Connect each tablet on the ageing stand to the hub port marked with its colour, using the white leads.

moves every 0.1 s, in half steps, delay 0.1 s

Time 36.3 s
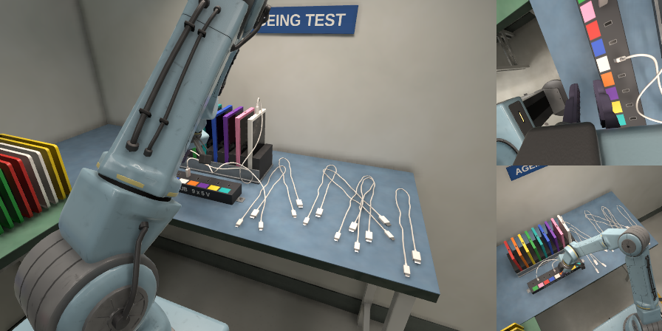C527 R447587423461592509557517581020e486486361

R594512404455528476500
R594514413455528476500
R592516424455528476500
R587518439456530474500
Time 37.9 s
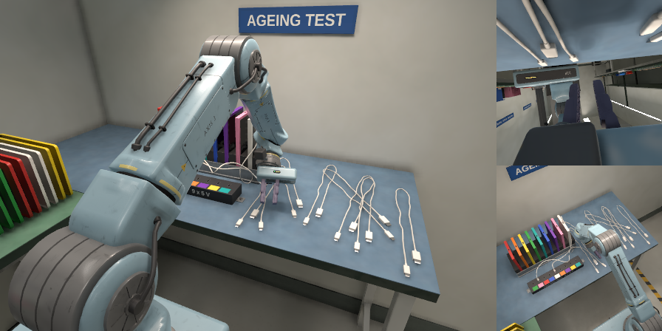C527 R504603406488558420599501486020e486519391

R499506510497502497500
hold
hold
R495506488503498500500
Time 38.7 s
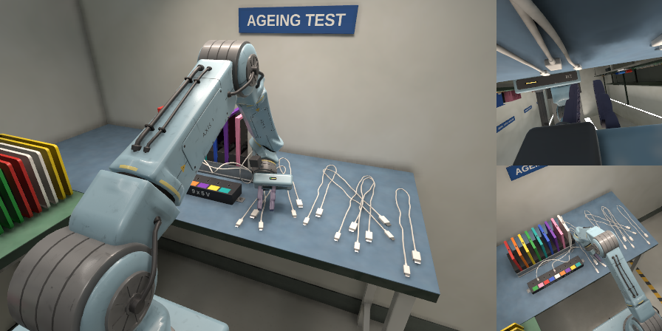C527 R502608400492562422600500490020e485516390

R486534468508492500500
R492530482506496500500
R498520493
hold
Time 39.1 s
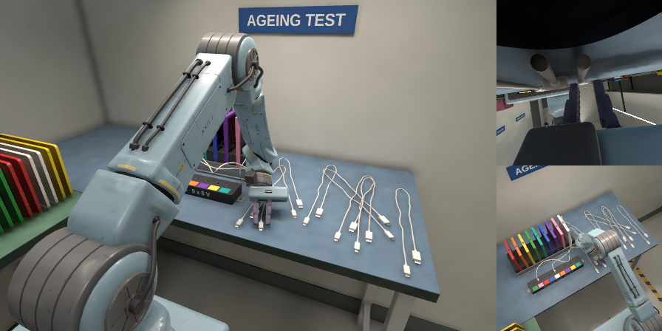C527 R500614395495566425600500494020e485515389

hold
R500504500500500500490
R500504500500500500490
R500504500500500500490
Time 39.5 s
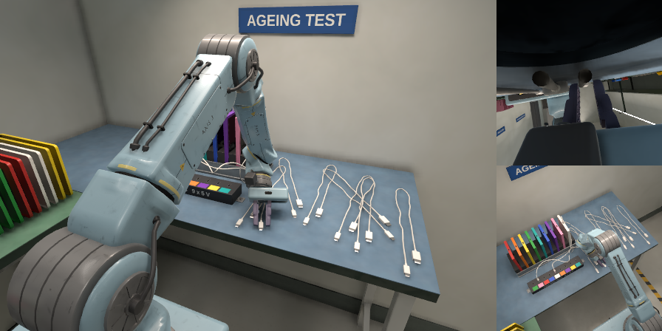C527 R500614395495565424600500494011e485515389

R500504500500500500488
hold
hold
hold
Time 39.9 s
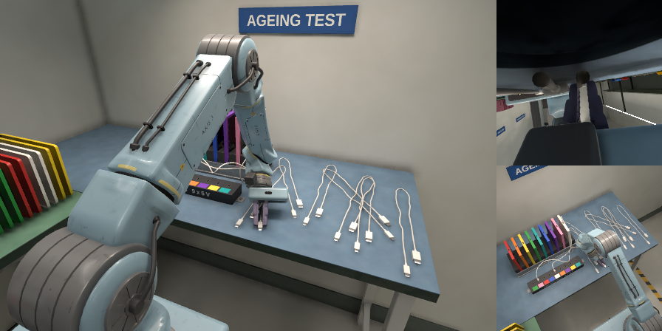C527 R500614395495565424600500494011e485515389

hold
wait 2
R498476496
R497442495504498501500
R496404502513492506500
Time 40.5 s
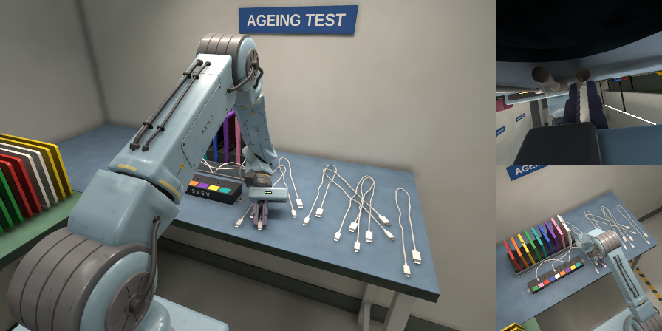C527 R499611395496566425600500494011e484510387

R496382513522484514500
R496386526532478521500
R496400537537474525500
R498404544541472526500
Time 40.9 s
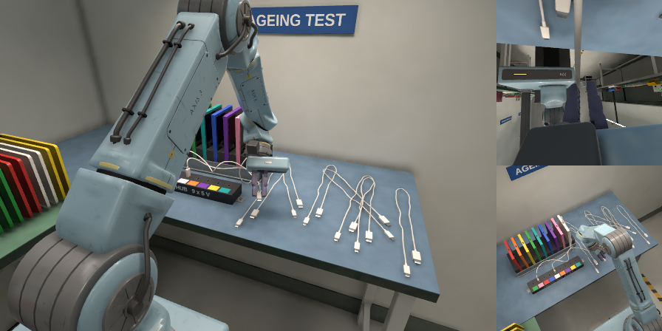C527 R498587399496579438599512509011e481491371

R500406545541472526500
R498408544541472526500
R497408548543472527500
R494412551543472527500
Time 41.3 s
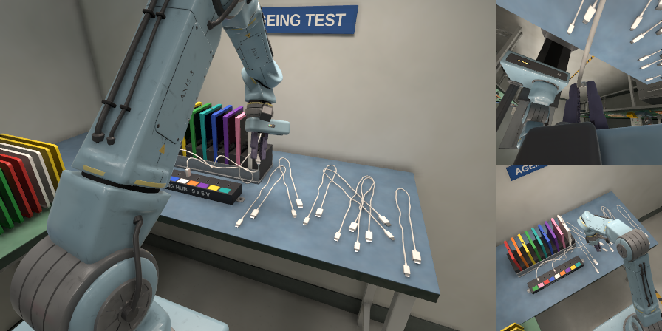C527 R498567409490593464591524535011e480481357

R495418557541472526500
R494428564541472526500
R493434574543472527500
R493444585543474527500
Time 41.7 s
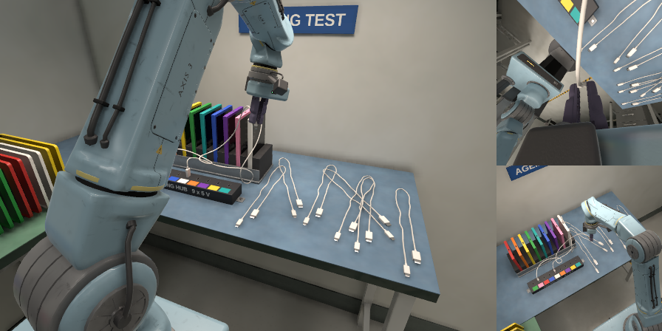C527 R496549422476597490575525562011e484479353

R494456597541474526500
R491474615541472526500
R490490628541472526500
R488504624538476523500
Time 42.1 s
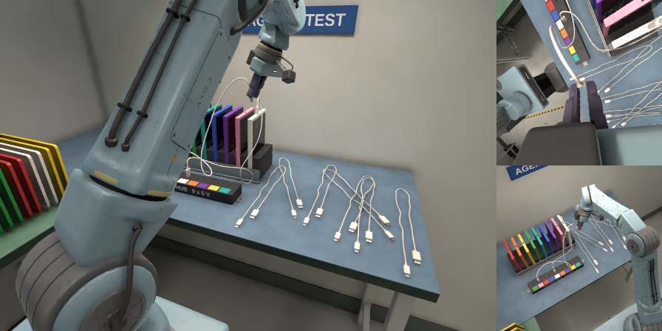C527 R495540444457590512555515582010e493491363

R489510611532480521500
R490524598526484518500
R492560584521488513500
R493580561512492508500
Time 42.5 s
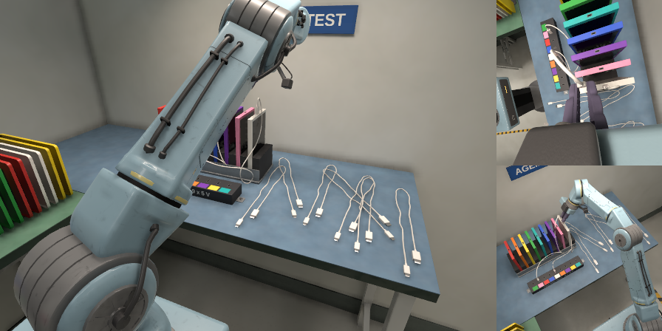C527 R493543467442578524541502591010e498510378

R496568534504496504500
R499548516
R500522503
hold
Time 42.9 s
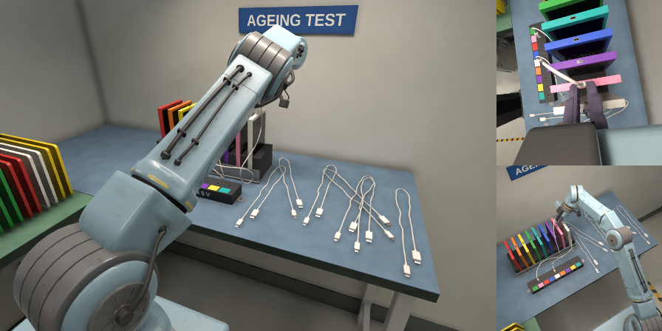C527 R492556473440576525538500592011e499517382

hold
hold
R499508499500502500500
R496514499
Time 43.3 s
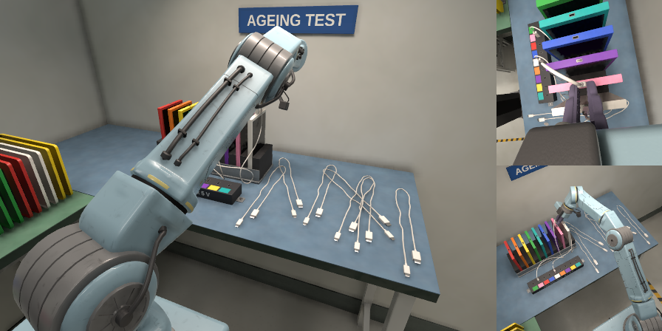C527 R492556473440576525539500592011e499516382

R499516499
R500512500
R500512500
R500512500
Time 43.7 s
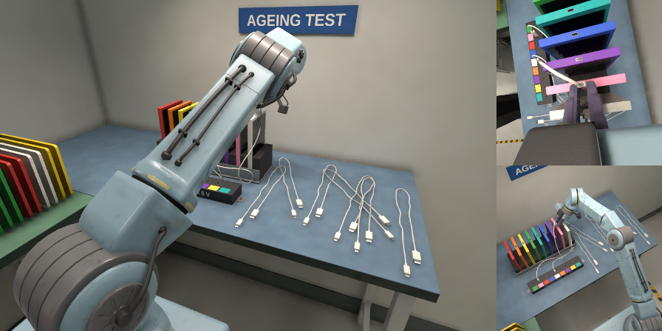C527 R492559473440576526539500592011e500516381

R500518500
R500522500
hold
R500520500
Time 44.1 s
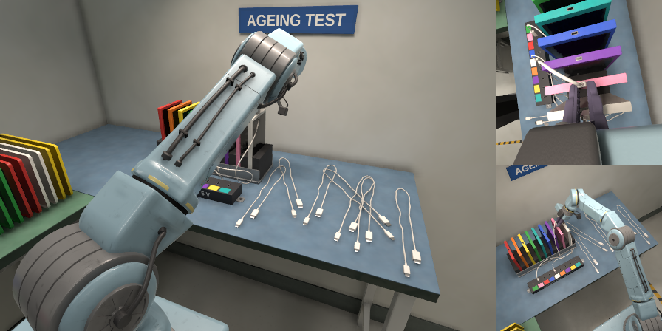C527 R492560473440575527539499592011e501516381

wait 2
R500522500
R500526500
R499526501
R500528500
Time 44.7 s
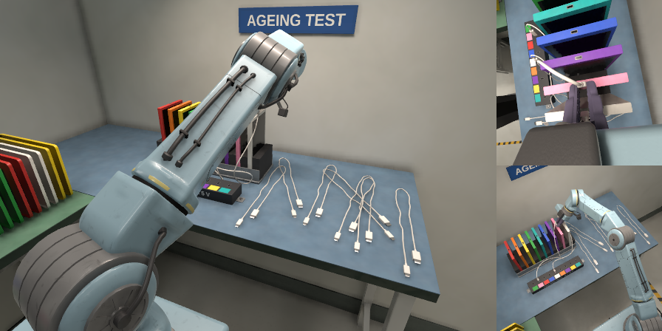C527 R492560473440575527539499592011e501517381

hold
hold
R499528501
hold
hold
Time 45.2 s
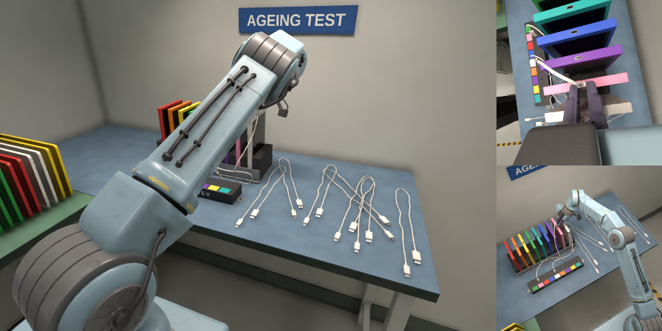C527 R492560473439575527539499592011e501517381

R500516500
R500506500
R499502501
R499500501497500500510
R500498500497500500508
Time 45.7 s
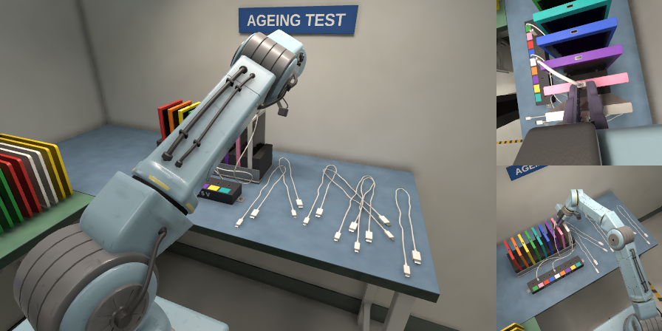C527 R492560473440576525539500592015e500517382

R500500500500500500500
hold
R503496500
R517476493
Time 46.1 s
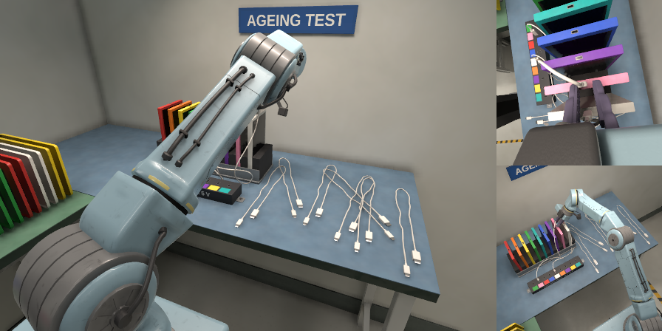C527 R492560473440576525539500592019e500517382

R531454480
R549432461497502497500
R555428445494504495503
R546470431484510488500
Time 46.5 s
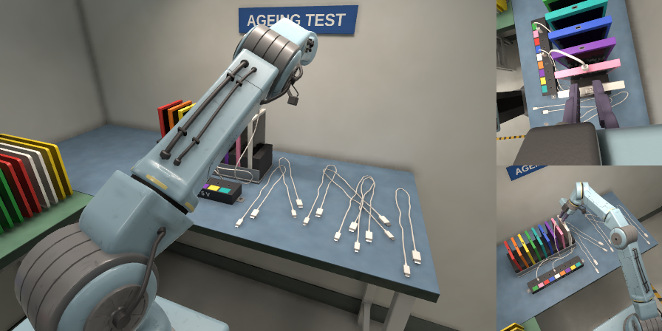C527 R501547465442577525541501591019e502511376

R537520420474516484500
R531552412468520479500
R530562406465524476500
R532566405462524474500
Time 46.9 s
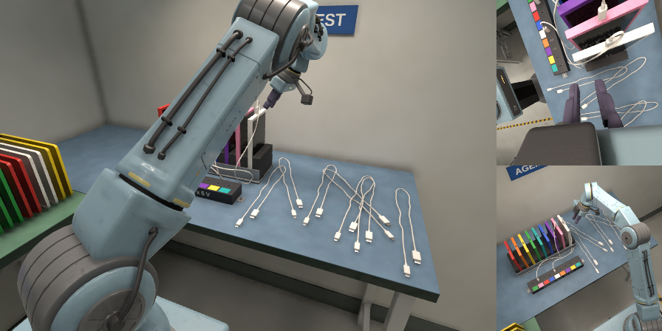C527 R508556447457589514555514582022e501498365

R533568409460524472500
R535568419460524472500
R536566433459524474500
R537564444459524474500
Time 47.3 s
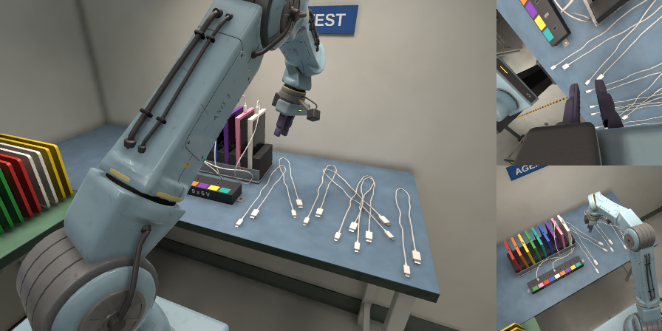C527 R516570429475597493572523565022e496493363

R537562455460524472500
R536558465462524474500
R538558475462524474500
R540558482460524472500
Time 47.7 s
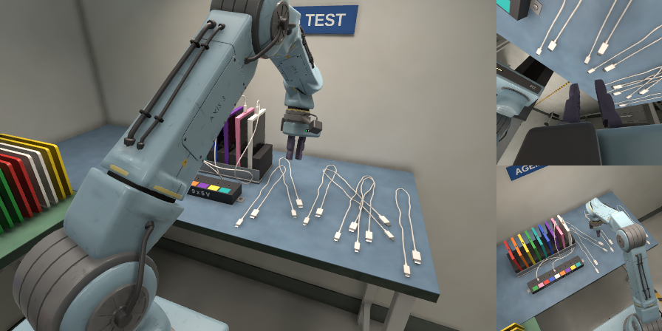C527 R524583420490594468587524543022e495500372

R539558487460524472500
R535556494460524472500
R527554503462524474500
R510548519463522475500
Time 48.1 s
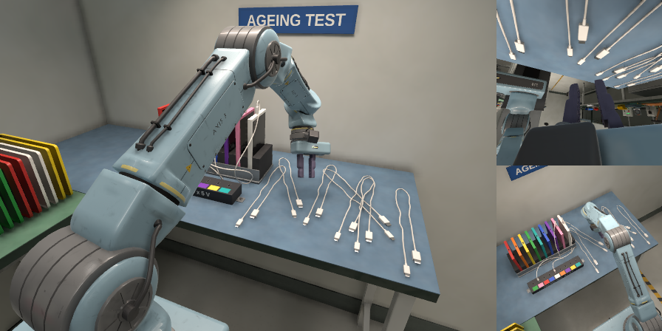C527 R532595419500582443597514520022e494517386

R492540539466520478500
R480534549471518482500
R478528545476516484500
R481520534484510488500
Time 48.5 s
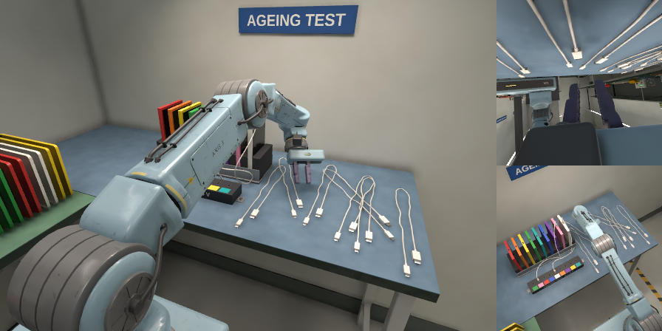C527 R529602427501567426600502504022e489543398

R487510518
hold
hold
hold
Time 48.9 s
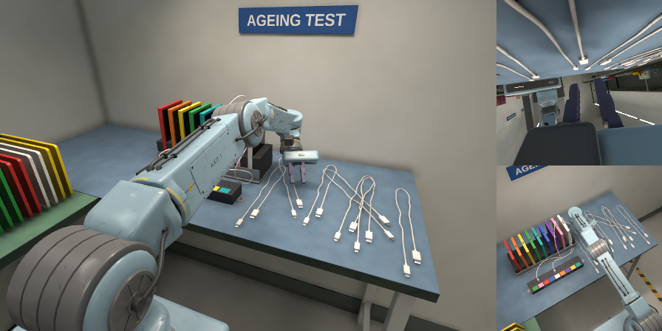C527 R528603430502565424600500502022e488549400

R501508490497502500500
R502516480494502500500
R504524471492502500500
R502528467489500501500
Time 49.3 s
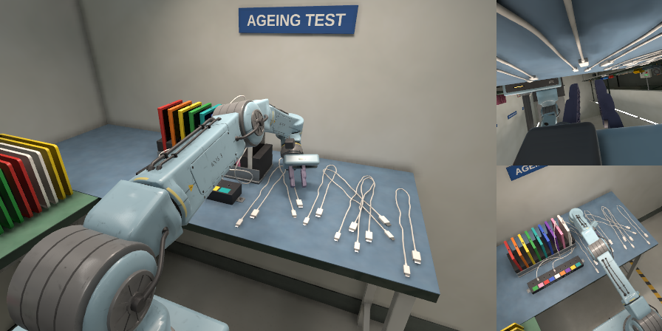C527 R528606426501562421600500501022e489548400

R504534469492500500500
R503536476494502500500
R502528486
R500520494
